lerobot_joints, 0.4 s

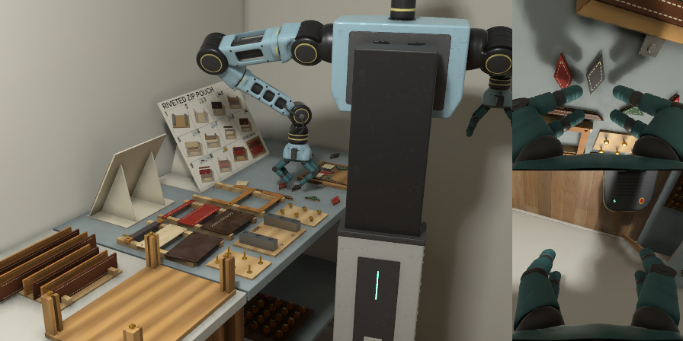R joints 29 85 -42 142 78 -86 -35, 305 -275 195, 0 0 -100, 0 100 0, 112, tips 19 -66 131, 19 66 131, -19 66 131, -19 -66 131. L joints 24 86 -87 138 -142 59 -25, 167 283 23, -9 0 -100, -6 -100 0, 33, tips 19 25 109, 19 -25 109, -19 -25 109, -19 24 109. Torso joints 842. Base. Camera -1571 -73 739, 90 25 -35, 27 -96 0
{"right_j1.pos": 29.0, "right_j2.pos": 85.4, "right_j3.pos": -41.6, "right_j4.pos": 142.2, "right_j5.pos": 77.6, "right_j6.pos": -85.6, "right_j7.pos": -34.7, "right_grip.pos": 100, "right_thumb_x.pos": 18.6, "right_thumb_y.pos": -65.9, "right_thumb_z.pos": 131.1, "right_index_x.pos": 18.6, "right_index_y.pos": 65.8, "right_index_z.pos": 131.2, "right_middle_x.pos": -18.6, "right_middle_y.pos": 65.8, "right_middle_z.pos": 131.2, "right_ring_x.pos": -18.6, "right_ring_y.pos": -65.8, "right_ring_z.pos": 131.2, "left_j1.pos": 23.8, "left_j2.pos": 85.6, "left_j3.pos": -86.9, "left_j4.pos": 138.5, "left_j5.pos": -142.1, "left_j6.pos": 59.4, "left_j7.pos": -25.3, "left_grip.pos": 30, "left_thumb_x.pos": 18.6, "left_thumb_y.pos": 24.7, "left_thumb_z.pos": 109.2, "left_index_x.pos": 18.6, "left_index_y.pos": -24.8, "left_index_z.pos": 109.3, "left_middle_x.pos": -18.6, "left_middle_y.pos": -24.6, "left_middle_z.pos": 108.9, "left_ring_x.pos": -18.6, "left_ring_y.pos": 24.4, "left_ring_z.pos": 109.1, "t1.pos": 842.3, "forward.pos": 0.0, "left.pos": 0.0, "turn_left.pos": 0.0}

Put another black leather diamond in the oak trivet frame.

{"right_j1.pos": 29.0, "right_j2.pos": 85.4, "right_j3.pos": -41.6, "right_j4.pos": 142.2, "right_j5.pos": 77.7, "right_j6.pos": -85.6, "right_j7.pos": -34.7, "right_grip.pos": 100, "right_thumb_x.pos": 18.6, "right_thumb_y.pos": -65.8, "right_thumb_z.pos": 131.2, "right_index_x.pos": 18.6, "right_index_y.pos": 65.7, "right_index_z.pos": 131.2, "right_middle_x.pos": -18.6, "right_middle_y.pos": 65.7, "right_middle_z.pos": 131.2, "right_ring_x.pos": -18.6, "right_ring_y.pos": -65.7, "right_ring_z.pos": 131.2, "left_j1.pos": 23.8, "left_j2.pos": 85.8, "left_j3.pos": -86.1, "left_j4.pos": 137.9, "left_j5.pos": -140.5, "left_j6.pos": 58.6, "left_j7.pos": -19.2, "left_grip.pos": 30, "left_thumb_x.pos": 18.6, "left_thumb_y.pos": 25.1, "left_thumb_z.pos": 109.3, "left_index_x.pos": 18.6, "left_index_y.pos": -24.6, "left_index_z.pos": 109.5, "left_middle_x.pos": -18.6, "left_middle_y.pos": -24.8, "left_middle_z.pos": 109.0, "left_ring_x.pos": -18.6, "left_ring_y.pos": 24.8, "left_ring_z.pos": 108.8, "t1.pos": 842.3, "forward.pos": 0.1, "left.pos": -0.1, "turn_left.pos": 0.0}
